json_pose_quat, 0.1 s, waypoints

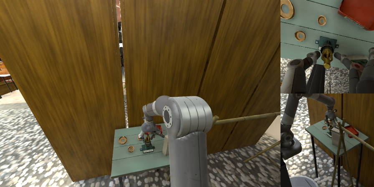R 554 -1 124, 0 0 -100, 19 -98 0, 43, tips 0 -34 176, 30 124 157, 0 32 178, -30 125 157. Base. Camera 31 143 776, 90 -14 -42, -15 -99 0
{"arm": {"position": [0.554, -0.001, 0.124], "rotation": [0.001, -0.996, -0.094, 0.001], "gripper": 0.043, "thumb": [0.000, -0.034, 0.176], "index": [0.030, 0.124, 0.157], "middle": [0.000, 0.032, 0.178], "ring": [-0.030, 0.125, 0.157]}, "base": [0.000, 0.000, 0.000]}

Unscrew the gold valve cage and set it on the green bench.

{"arm": {"position": [0.555, -0.002, 0.124], "rotation": [0.001, -0.973, -0.233, 0.001], "gripper": 0.017, "thumb": [0.000, -0.023, 0.175], "index": [0.030, 0.122, 0.158], "middle": [0.000, 0.018, 0.176], "ring": [-0.030, 0.123, 0.159]}}
